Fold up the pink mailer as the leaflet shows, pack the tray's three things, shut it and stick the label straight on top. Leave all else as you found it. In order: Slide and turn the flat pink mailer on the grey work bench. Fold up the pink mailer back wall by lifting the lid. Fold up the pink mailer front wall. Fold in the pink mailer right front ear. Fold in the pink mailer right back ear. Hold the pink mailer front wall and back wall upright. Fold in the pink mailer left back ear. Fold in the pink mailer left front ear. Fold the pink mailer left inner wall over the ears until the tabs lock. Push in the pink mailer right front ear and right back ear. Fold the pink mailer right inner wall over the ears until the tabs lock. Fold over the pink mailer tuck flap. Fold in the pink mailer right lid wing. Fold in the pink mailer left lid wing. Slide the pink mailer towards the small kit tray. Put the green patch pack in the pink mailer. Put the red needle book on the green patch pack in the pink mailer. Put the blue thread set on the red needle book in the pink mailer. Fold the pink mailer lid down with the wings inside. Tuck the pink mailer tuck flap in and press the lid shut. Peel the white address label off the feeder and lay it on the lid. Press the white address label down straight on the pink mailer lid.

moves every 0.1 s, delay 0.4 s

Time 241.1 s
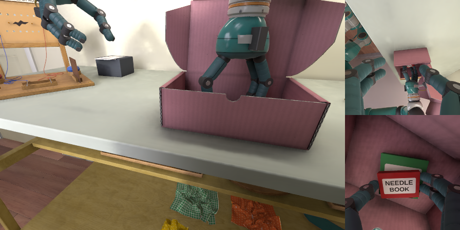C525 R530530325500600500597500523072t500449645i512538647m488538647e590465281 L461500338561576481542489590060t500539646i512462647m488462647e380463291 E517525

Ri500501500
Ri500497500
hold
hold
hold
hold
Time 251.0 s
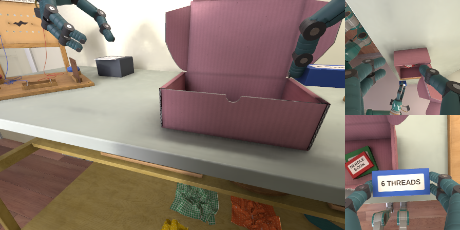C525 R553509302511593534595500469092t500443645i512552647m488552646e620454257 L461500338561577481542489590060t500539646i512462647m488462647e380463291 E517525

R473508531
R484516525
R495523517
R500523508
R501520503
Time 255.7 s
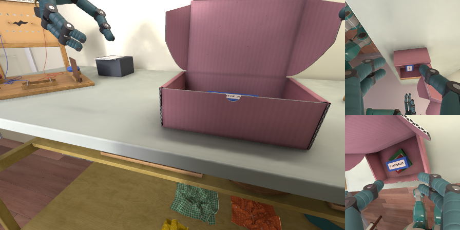C525 R552487314464591521575541448058t500459645i512535646m488535646e624456252 L461500338562576481542489590060t500539646i512462647m488462647e380463291 E517525

R524502518493509513500t500516497i500489498m500488498e500508501 L532488523510512492500
R517509521493510513500t500501500i500501500m500501500 L532488523509512492500
R512513524493511512500t500497501 L532489523509511492500
R509514525494511511500 L533489521509510493500
R502514522495510510500m500504501 L533491513507508495500
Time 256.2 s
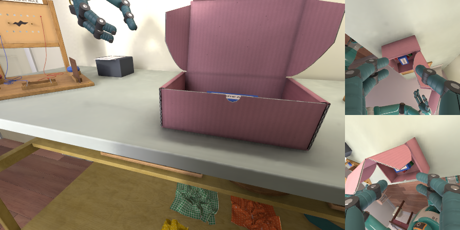C525 R572481320443581517552551432049t500465645i512532646m488532646e629458243 L474495348566572480554473579046t500531645i512469646m488468646e391471302 E517525

R493511519496508508500 L533493505505506496500
R481506515498504504500 L532497496
R471502510 L529499489501500499500
R469499504 L524500485501500499500
R472499499501500500500 L518500484502500499500
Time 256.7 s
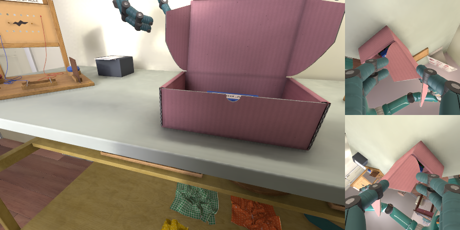C525 R578486332430568520525551418048t500467645i512532646m488532646e626465249 L493488359571566476564453561049t500533645i512468646m488468646e411474314 E517525

R478500494504500500500 L512501484504500498500
R484502491506500499500 L506502484506500497500
R490504488509499499500m500498500 L500503485508501496500
R494505487511499498500 L497505487510501495500
R496506486512499498500 L496506487510501495500
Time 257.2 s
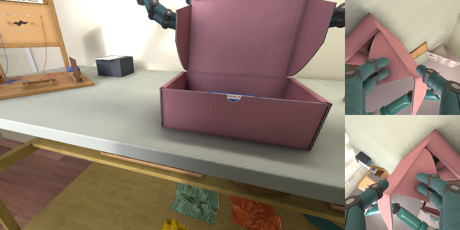C525 R564488337428566522521550416049t500467645i512532646m488534647e623467254 L507487353572565477565449557049t500533645i512468646m488468646e417475316 E517525

R496506487511499498500 L496506488510502495500
R497504492507499499500 L498504493506501497500
hold
R500501501 L500500500m500499500
hold
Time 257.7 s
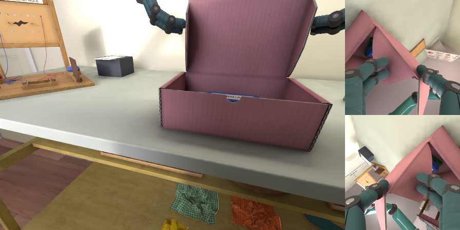C525 R559490331430563532524564427049t500466646i512532646m488533647e628469245 L508489346576563486561436547049t500534645i512468646m488467646e407479312 E517525

L500501499501500500500
L499503496504501498500
R500501499501500500500 L498506492507501497500
R498504495505500499500 L498508490508501497500m500501500
R497507490510500498500m500498499 L498509490508502497500t500499501m500501501
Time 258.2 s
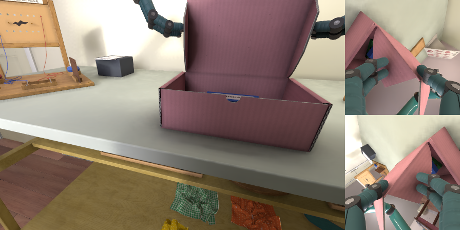C525 R558491329430562535525568431049t500466646i512532646m488533647e630469242 L507490344578562489560432543050t500534645i512468646m488467646e404480310 E517525

R496509487512499497500 L497509490509502496500t500497500i500502500m500502500
R496510487513499497500 L497510490510502496500t500493499i500505499m500504499
R496512487515498497500e507499478 L497510490511502496500t500494499m500504499
R496512488514498497500e506499480 L497510491511501496500t500494499m500505499
R497509493509499498500m500500501 L498506494507501497500t500494499i500503500m500505500
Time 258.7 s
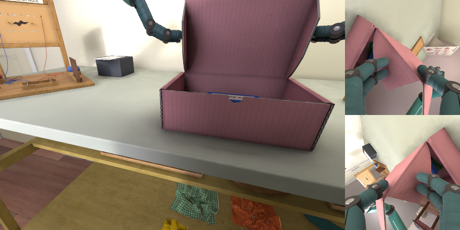C525 R558492327431560540526573436049t500466646i512532646m488533647e632470238 L506493340581559494557425533051t500535645i512468646m488466646e399483306 E517525

Rm500501501 Lt500496499i500501500m500504500
Rt500502500 Lt500497500m500503500
R500501500 L501501501t500499500m500502500
R500502499500500499500 L500502500501500499500t500500501i500499500m500501500
R499506496505498498500t500503499 L498506495506500497500t500501500i500498501
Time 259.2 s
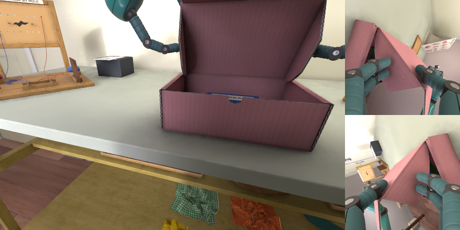C525 R556497321432553552532584456050t500465646i512532646m488532646e635470228 L504497335585553502552416517044t500531645i512472646m488469646e392486300 E517525

R498510493511496497500 L497510489512500496500
R498512491514496496500t500504499 L496512486514500495500m500499500
R498513490515496496500 L496512487514501495500
R499514490515496496500t500503500 L496512489514502495500
R499513491514497496500 L497512491514502496500t500499500
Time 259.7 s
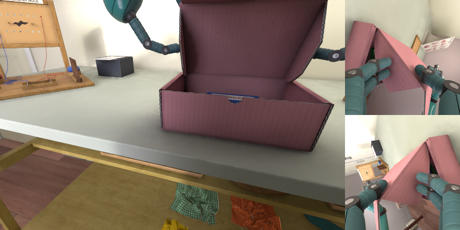C525 R556498320432552553534585460050t500465646i512532646m488533647e635470226 L504498335586551504551415513043t500531645i512472646m488470646e390487298 E517525

R499508495509499498500 L498507495509502497500
Rt500503500
R500501500500500500500
Rt500503500m500499500
L500500499500500501500i500499500
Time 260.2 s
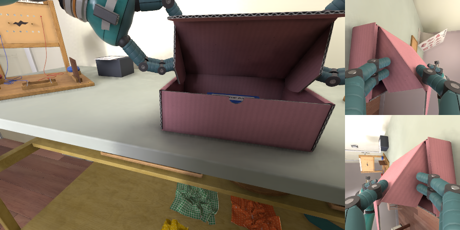C525 R555505315432541560543589487050t500466645i512532646m488533647e637474218 L502504328590541515543410488046t500533645i512471647m488468646e382491288 E517525

L499499498501499506500t500501500i500497500m500499500
L497497498502498512500t500504500i500494500m500496500
Rm500498500 L496496498501497513500t500506500i500492500m500494500
L496496498498497511500t500504500i500495500m500497500
L496495498494496507500t500510500i500490500m500491500
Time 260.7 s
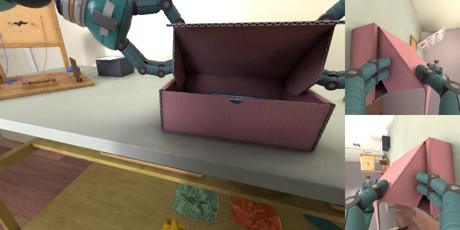C525 R554505314432540561543590490049t500466646i512532646m488533647e637474218 L502505328590540515542411485046t500533645i512471647m488468646e382492287 E517525

L496495498491494504500t500508500
L497495498488493501500i500493500
L497495498485492499500
L497495498484492498500
Rm500498499 L497496498484492498500
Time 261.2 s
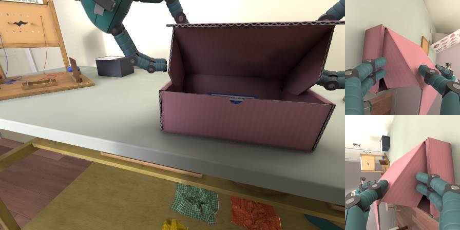C525 R554505314432540561543590490049t500466646i512532646m488533647e637474218 L500503327580557518560420490059t500538645i512463647m488463646e383482292 E517525

Rt500503499 L497496498484491498500
L497495499484491498500
L497495499485492498500e497492499
L497496498485492498500e498492499
Rt500504499 L497496498484492498500e497497498
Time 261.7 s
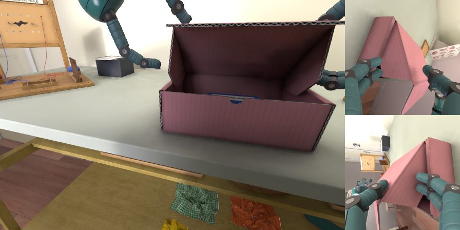C525 R554505314432540561543590490049t500466646i512532646m488533647e637474218 L498501325578561514558421521071t500545645i512456647m488456646e383480293 E517525

L497495498484491498500
Rm500498500 L497496498484491498500
L497496498484492498500
Rm500498501 L496496498484492498500
L497496498484492498500
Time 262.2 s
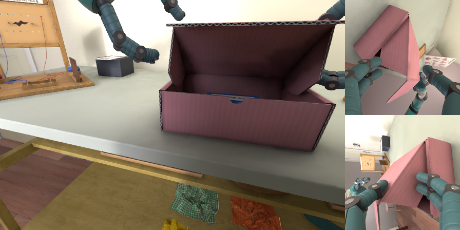C525 R554505314432540561543590489049t500466645i512532646m488533646e637474218 L496498324579561508549431553071t500545645i512456647m488456646e382477292 E517525

L497495498485492498500
Rt500503500m500499500 L497495498485491498500
L497496498484491498500
L497496498484492498500
L497496499485492498500
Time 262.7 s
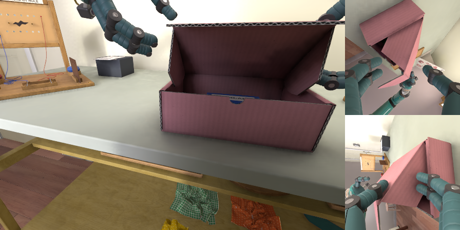C525 R554505314432540561543590489049t500466645i512532646m488532647e637474218 L494496323580560502536450579071t500545645i512456647m488456646e381475291 E517525

L497496498485492498500
L498495498485492499500
L501495498486494501500t500499500i500501500m500501500
L507495498488497505500t500495500i500504500m500504500
Rm500500499 L512495498491500508500t500499500i500501500m500501500
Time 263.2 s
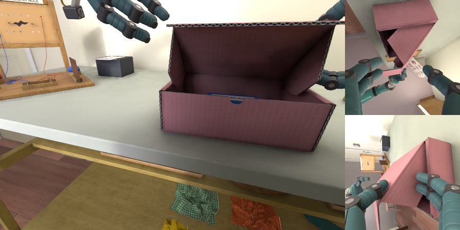C525 R554505314432540561543590489049t500466646i512532646m488532647e637474218 L493493322582556498520475595071t500545645i512456647m488456646e379473289 E517525

L517495498493504512500t500494500i500505500m500505500
L520495497494506515500t500501500i500499500m500499500
L522494497495507516500i500499500m500499500
R500500500500500499500t500499500i500505500m500504500 L523494497495507516500
R501498499498500494500t500497500i500506501m500506501 L523495497495507515500i500499500
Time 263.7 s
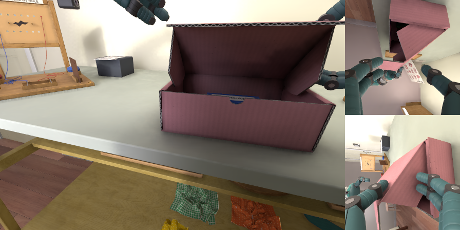C525 R554505314432540561543590489049t500466646i512532646m488532647e637474218 L495491320580560491511500599067t500542645i512458647m488458646e382471294 E517525

R502497498496499489500t500496500i500505500m500507501 L523496496495507515500t500499500i500501500m500501500
R504495498495499487500t500496500i500503500m500506501 L524500495494505512500t500499500
R508493499495500488500m500501500 L526504493493503509500
R516487502497500492500t500498500 L528508491492502505500
R524483505498500496500t500498500i500502500m500500499 L527510491492501502500
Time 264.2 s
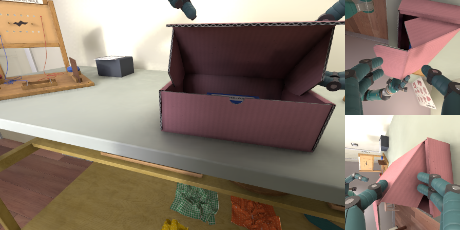C525 R555505314435546560549586488055t500464646i512536647m488537646e637470219 L507488318554580473523517596068t500543645i512458647m488458646e412468315 E517525

R524483507496501500500m500501500 L517508494495500501500
R519486509492501503500t500499500m500501500
R512491511489502505500 L500501500
R506495512486503507500 Lt500501500
R503497512484504507500
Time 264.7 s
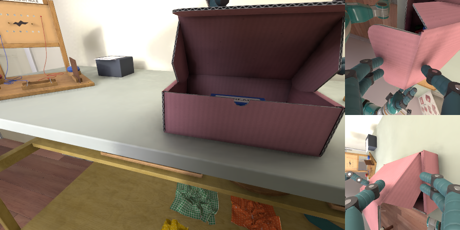C525 R562500314442559557561577483062t500460646i512538647m488539647e637464219 L520491314542581460525532591066t500542645i512459647m488459646e427470320 E517525

R502497512484504507500
R503497512484504507500
R503498512484503507500
R502499513485502506500
R501500513487501504500
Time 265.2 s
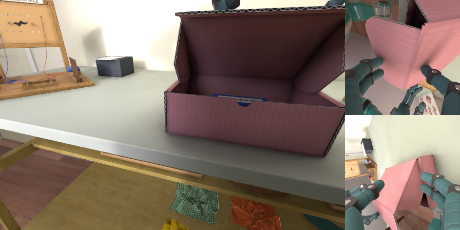C525 R568495320439565546552576462064t500459646i512540647m488540647e636466226 L521491314542581459525533591066t500542645i512459647m488459646e429470320 E517525

R498502512492498501500 Li500501500
R495505512497494497500
R493508512502490494500
R491510512506488492500e489499520 Lt500502501
R490512512507487490500
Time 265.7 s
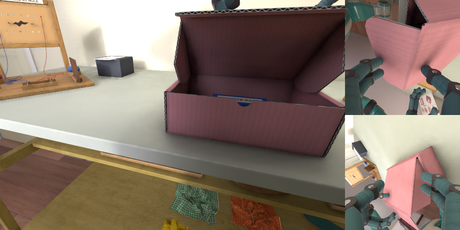C525 R569495326433568529541567439064t500459646i512540647m488540647e631469239 L521491314542581459525533591066t500542645i512458647m488459646e428470320 E517525

R490511513507486490500
R490512513507486490500
R489513513507486490500 Lt500501500
R485516514506487490500
R482521516506487490500
